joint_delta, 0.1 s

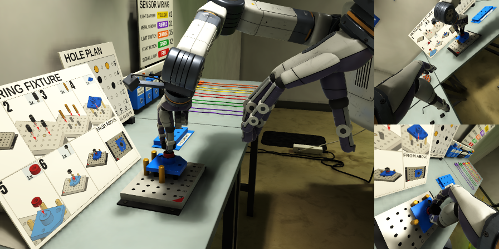R joints 102 -1 -114 75 91 -103 152, 560 -25 102, 1 0 -100, 14 -99 0, 28, tips 15 24 124, 23 66 126, 6 68 125, -10 43 56, -22 41 51. L joints 45 102 -26 128 107 -63 4, 397 338 253, 0 0 -100, -87 50 0, 96, tips 15 12 123, 21 -106 124, 4 -106 125, -13 -107 122, -28 -104 102. Torso joints 680. Base. Camera 574 743 415, -7 -94 -33, -100 8 -1

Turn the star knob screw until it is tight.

R503507499516489509479485t501506499i500498499m500498499r500500500l500500500 L499498502500499498502500
